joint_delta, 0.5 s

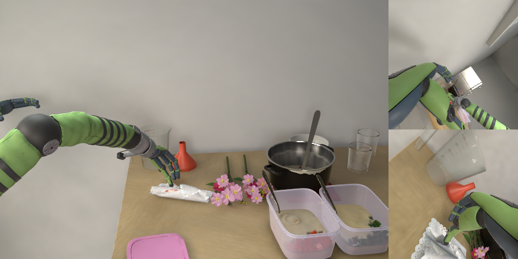R joints -1 52 5 71 105 -25 -158, 876 -255 27, 22 -43 -87, 91 41 3, 35, tips 15 15 147, 23 66 144, 6 66 144. L joints 6 14 -11 129 -71 -68 112, 571 161 273, 12 -99 7, -99 -13 -7, 118, tips 15 27 141, 23 -110 144, 6 -110 144. Torso joints 287. Camera -41 -1206 779, 68 62 -39, 67 -74 -2

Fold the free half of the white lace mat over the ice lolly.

R512494484507472539529499t500500500i500500500m500500500
